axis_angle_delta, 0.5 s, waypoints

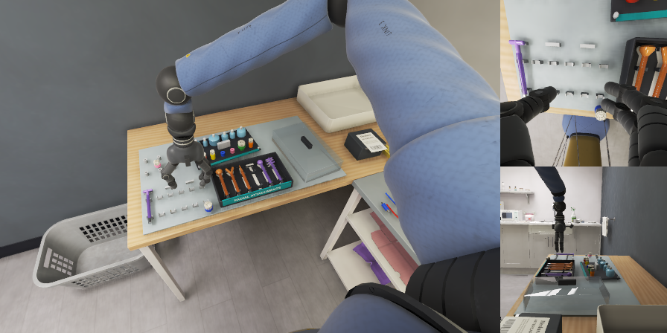R 706 -43 109, 1 8 -100, -6 -99 -8, 74, tips 0 -55 177, 15 42 178, -15 40 178. Camera 131 -35 752, 63 -26 -73, -38 -93 0

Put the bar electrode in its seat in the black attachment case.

position: 0.5 8.7 -0.4; rotation: -1.00 0.08 -0.01 4.5; gripper: 3.3; thumb: 0.0 2.2 0.0; index: 0.0 -2.3 0.0; middle: 0.0 -2.2 0.0
